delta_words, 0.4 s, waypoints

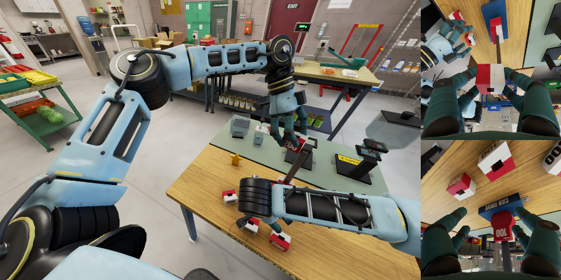R 194 469 196, 47 85 25, -47 0 88, 77, tips 18 -47 131, 19 46 131, -19 46 131, -19 -47 131. L 232 257 304, 36 85 -39, 72 0 69, 36, tips 18 25 130, 19 -27 131, -19 -26 131, -19 26 130. Base. Camera 1346, 0 66 75, 100 0 0

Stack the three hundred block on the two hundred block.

R left 31 down 13 near 8 cw 24 open 1i500501500m500500500r500500500 L right 42 up 6 near 12 ccw 15 close 15t500483495i500526491m500526490r500474491
